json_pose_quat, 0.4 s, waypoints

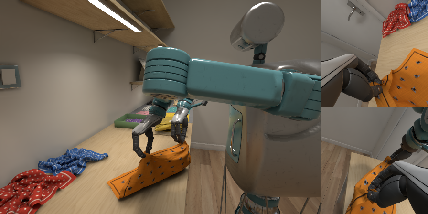R 342 16 935, -18 17 -97, 52 85 5, 0, tips 16 44 122, 21 58 125, 4 57 124. L 460 163 935, -17 17 -97, -67 -74 -1, 0, tips 16 -41 123, 21 -55 124, 4 -57 124. Base. Camera 308 655 1220, 20 -96 -22, -98 -20 1
{"right": {"position": [0.342, 0.016, 0.935], "rotation": [0.108, -0.267, -0.956, -0.058], "gripper": 0.000, "thumb": [0.016, 0.044, 0.122], "index": [0.021, 0.058, 0.125], "middle": [0.004, 0.057, 0.124]}, "left": {"position": [0.460, 0.163, 0.935], "rotation": [0.047, -0.926, 0.357, 0.111], "gripper": 0.000, "thumb": [0.016, -0.041, 0.123], "index": [0.021, -0.055, 0.124], "middle": [0.004, -0.057, 0.124]}, "base": [0.000, 0.000, 0.000]}

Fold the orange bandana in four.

{"right": {"position": [0.377, -0.001, 0.926], "rotation": [0.079, -0.267, -0.959, -0.046], "thumb": [0.016, 0.048, 0.120], "index": [0.021, 0.051, 0.123], "middle": [0.004, 0.055, 0.123]}, "left": {"position": [0.496, 0.144, 0.926], "rotation": [0.038, -0.930, 0.357, 0.081], "thumb": [0.016, -0.048, 0.120], "index": [0.021, -0.050, 0.122], "middle": [0.004, -0.055, 0.123]}}
